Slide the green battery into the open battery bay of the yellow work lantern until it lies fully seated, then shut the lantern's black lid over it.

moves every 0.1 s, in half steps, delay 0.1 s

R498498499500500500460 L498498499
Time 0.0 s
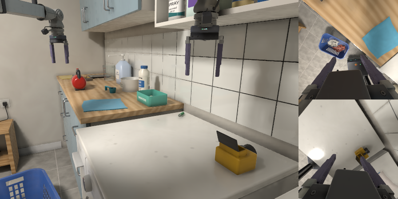C514 R541522413500600500595500469080e518459402 L376522542500600500595500469080e368459519

R486498510503502499460 L495498490
R471498527507506497460 L490498475
R454496547509512496460 L484498457
R439496564512516496467 L480498445
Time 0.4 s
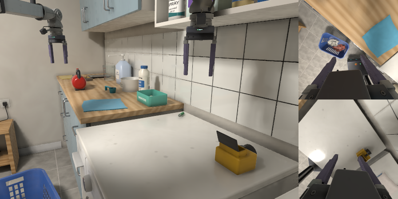C514 R537522417501600503594500466062e515459403 L375522539500600500595500469080e367459516

R436494573513516494500 L479498440
R438494577514516492500 L479498440
R449494570514516492500 L479498440
R460494560512514496500 L480498438
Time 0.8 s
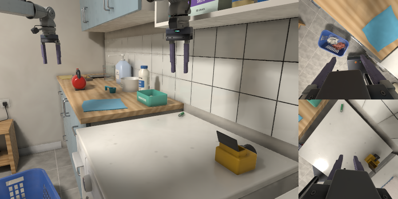C514 R524521433507599512589499454034e501459410 L371522526500600500595500469080e363459504

R471494546509510496500 L482498446
R479494534507506497500 L485498456
R488496519504504498500 L490498475
R495496508 L495498490
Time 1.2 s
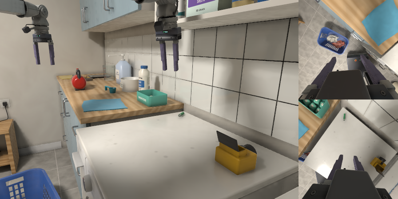C514 R519521442511598517586500448034e493459415 L367522516500600500595500469080e359459493

hold
R498498499 L498498499
hold
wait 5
L498498499
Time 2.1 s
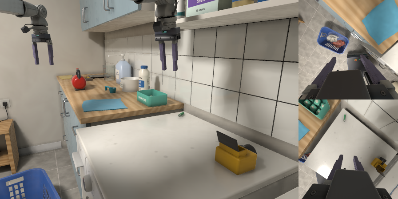C514 R519521442511598518585500448034e492459416 L367522515500600500595500469080e359459491

R498498499
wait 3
R498504499e500506500 L498504499e500506500
R498514499e500516500 L498514499e500516500
R498524499e500528500 L500526500e500528500
R500534500e500536500 L500534500e500536500
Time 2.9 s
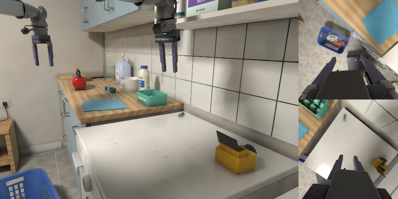C514 R518523442511598518585500448034e492461416 L367524515500600500595500469080e359461491

R500544500e503542502 L500544500e500542500
R498554499e504544505 L498554499e498544499
R498554499e502544504 L498556499e498544499
R498554499e502544504 L498556499e498544499
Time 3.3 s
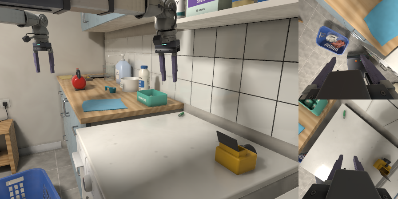C514 R518532442510598517585500448034e492469416 L367533515500600500595500469080e359469491

R500556500e502544501 L498556499e500544500
R500554500e502544501 L500556500e500544500
R498554499e500544500 L500556500e500544500
R498552499e500544500 L498554499e500544500
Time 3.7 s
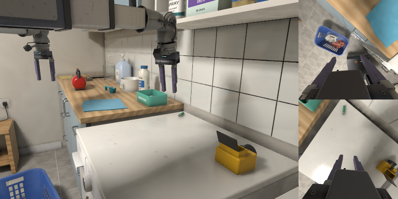C514 R519542442510598517585500448034e492479416 L367543515500600500595500469080e359479491

R498556499e502544501 L498558499e498544499
R500554500e502544501 L498556499e499544502
R499554502e502544501 L500556500e500544500
R497556501e502544501 L500558500e500544500
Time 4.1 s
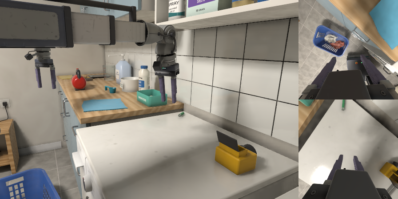C514 R519552442510598517585500448034e492489416 L367553515500600500595500469080e359489491

R498554499e500544500 L500556500e500544500
R498554499e500544500 L498554499e498544499
R500554500e502544501 L498556499e498544499
R500554500e502544501 L498556499e498544499
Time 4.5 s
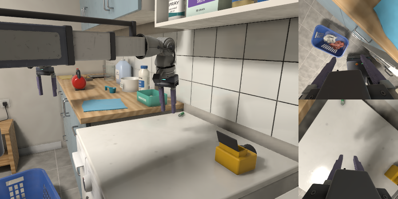C514 R518562442510598517585500448034e492499416 L367563515500600500595500469080e359499491

R498554499e502544501 L498556499e500544500
R498552499e501544498 L498552499e499544502
R498544499e498544496 L500544500e499544502
R500532500e498536496 L500534500e499536502
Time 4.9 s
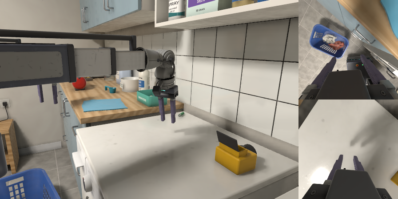C514 R518572442511598517585500448034e492509416 L367573515500600500595500469080e359509491

R500516500e499518497 L500516500e500518500
hold
hold
R509496524
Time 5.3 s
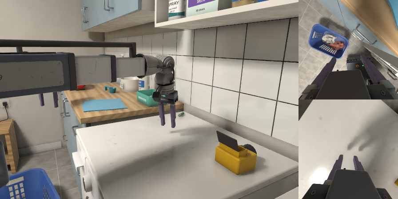C514 R519576442511598518585500448034e492514416 L367577515500600500595500469080e359514491

R520498555
R530498577
R534498585
R534498589500502500500 L498498499
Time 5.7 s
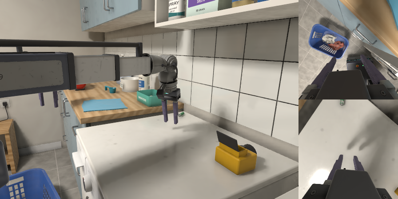C514 R523576455511598518585500448034e496514425 L367577515500600500595500469080e359514491

R536498590
R536498590
R536498590
R534496589
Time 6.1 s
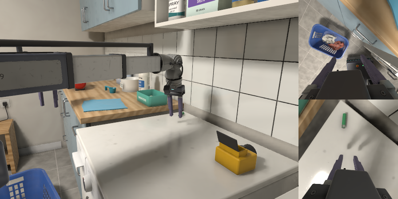C514 R531576474511598517585500447034e505514444 L367577515500600500595500469080e359514491

R536496590503502499500
R537496589
R533498587
R527498574500500500500
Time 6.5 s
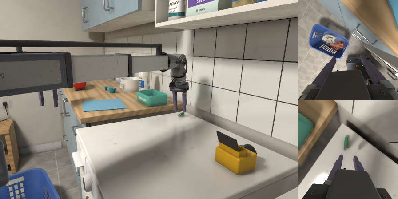C514 R539576494511598518584500446034e514514462 L367577515500600500595500469080e359514491

R521498553
R512496533
R506496518
R502496508
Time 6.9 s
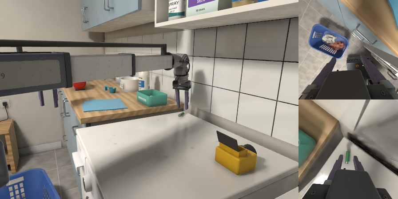C514 R543576504511598517584500446034e519514474 L367577515500600500595500469080e359514491

hold
R498496499500502500500
hold
hold
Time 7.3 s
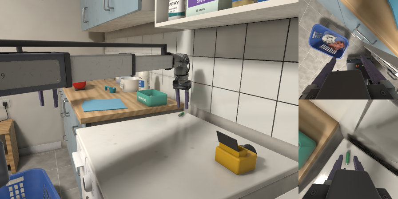C514 R543576505511598517584500446034e519514475 L367577515500600500595500469080e359514491

hold
R498502499 L498502499
R498514499e500518500 L498516499e499518502
R498530499e500534500 L498532499e499534502
R498540499e500542500 L500540500e500542500
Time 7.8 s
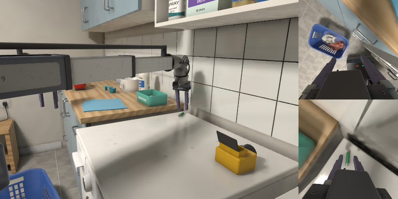C514 R543578505511598517584500446034e519516475 L367579515500600500595500469080e359516491

R498534499e500538500 L500536500e500538500
R500520500e500522500 L498520499e500522500
hold
R499496497
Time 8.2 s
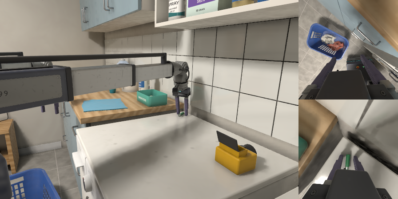C514 R543585505511598517584500446034e519523475 L367586515500600500595500469080e359523491

hold
R498496499
hold
R499496502501498498500
R501494506504498498466
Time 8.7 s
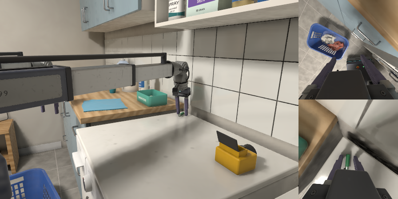C514 R543584505511598518584500446034e519523475 L367586515500600500595500469080e359523491

R501494506504500498500
R501496503
hold
hold
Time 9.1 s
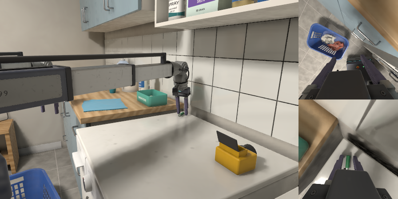C514 R544584506512597519584500446027e519523475 L367586515500600500595500469080e359523491

hold
hold
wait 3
R498496499 L500496500
R498488499e500490500 L500488500e500490500
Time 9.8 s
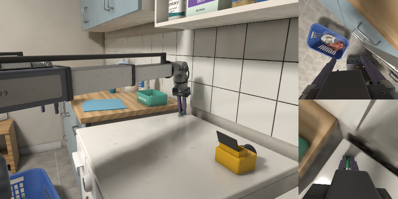C514 R544584506512597519584500446012e519523475 L367586515500600500595500469080e359523491

R498478499e500480500 L498478499e500480500
R498474499e500478500 L498476499e498478499
R498482499e500486500 L498484499e498486499
hold
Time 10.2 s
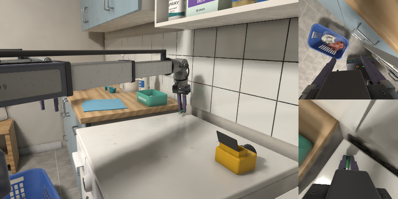C514 R544581506512597519584500446012e519520475 L367582515500600500595500469080e359520491

R500498500
hold
hold
R501494472505492496500
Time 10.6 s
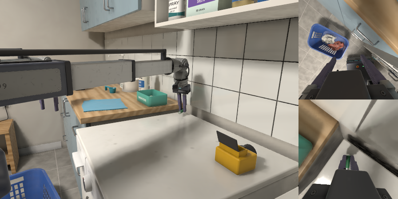C514 R544580506512597519584500446012e519519475 L367582515500600500595500469080e359519491

R502490444509484494500
R504486418514476492500
R507484405517472492500
R507482398520470491500
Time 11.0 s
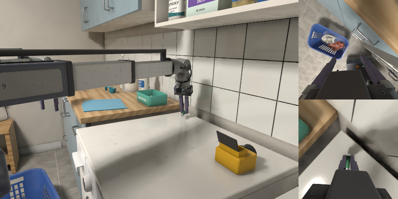C514 R545579493513595528591500458012e518519462 L367582515500600500595500469080e359519491

R507478398521472492500
R507478398522472495500
R507476398522472495500
R507474401521472497500
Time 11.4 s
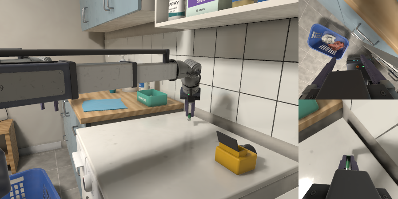C514 R546575471510589545598500478012e519519432 L367582515500600500595500469080e359519491

R507472401523474498500
R507470401523474498500
R507468401523474498500
R506466403523474500500
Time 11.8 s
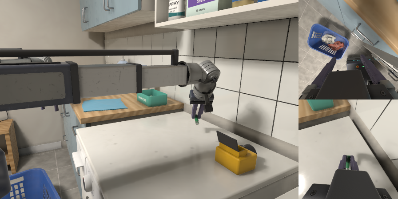C514 R548569450502579561600500497012e524519404 L367582515500600500595500469080e359519491

R508466404522474502500
R509464402522474502500
R510464400521474504500
R510464400520476505500
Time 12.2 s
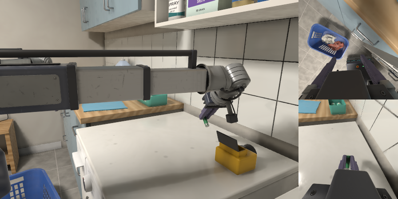C514 R550562429488568572599499516012e532519380 L367582515500600500595500469080e359519491

R511466399518474504500
R513474400514474504500
R516482399507474504500
R515498415499480502500
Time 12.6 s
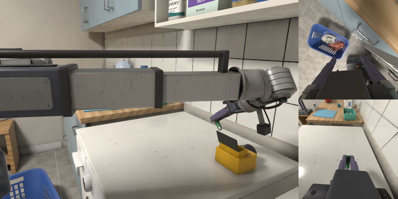C514 R553556407473559576594499534012e544519359 L367582515500600500595500469080e359519491

R513512433492484497500
R509514459490490496500
R507512478493496496500
R501506491495500497500
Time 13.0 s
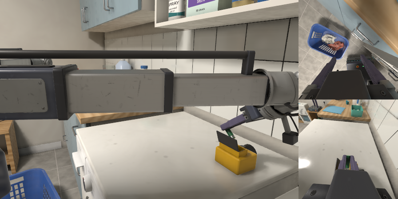C514 R556558394466562571590500544012e552519349 L367582515500600500595500469080e359519491

hold
hold
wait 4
R498496503
hold
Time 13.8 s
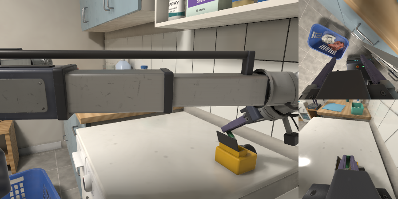C514 R556559394466563570590500543012e552519349 L367582515500600500595500469080e359519491

hold
hold
R499508497495498497500
R501518494489498495500
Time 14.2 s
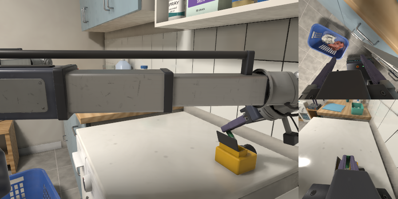C514 R556559394466563570590500543012e552519349 L367582515500600500595500469080e359519491

R504522490485500493500
R505524489485500493500
R505520489488500493500
R505514489490500494500
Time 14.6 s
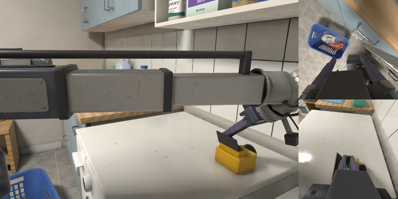C514 R557564392469571563590500544012e552519351 L367582515500600500595500469080e359519491

R504508490493500496500
R503504492495500497510
R500500496498500499504
R498498499
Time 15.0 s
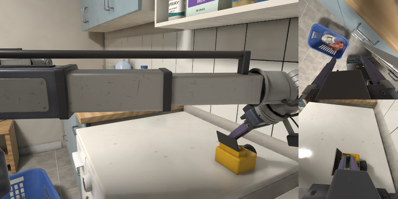C514 R559567390471575559590500544012e551519351 L367582515500600500595500469080e359519491

hold
hold
hold
hold
